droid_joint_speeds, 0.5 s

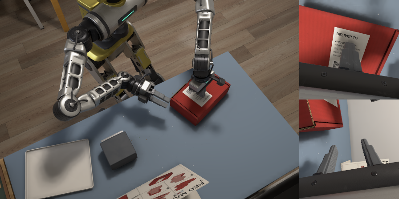R joints 85 57 -123 139 -26 -73 19, 443 -150 125, 95 23 -20, 19 5 98, 50. L joints 110 2 -123 71 113 -63 57, 533 -5 100, 17 -1 -98, -6 -100 0, 0. Torso joints 354. Base. Camera 792 -608 1235, -33 34 -88, 76 65 -4

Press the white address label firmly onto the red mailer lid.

[0.00, 0.00, 0.00, 0.00, 0.00, 0.00, 0.00, 0.55, -0.01, 0.01, -0.04, 0.11, -0.05, 0.08, 0.10, 1.00, -0.001, 0.000, 0.000, 0.000]
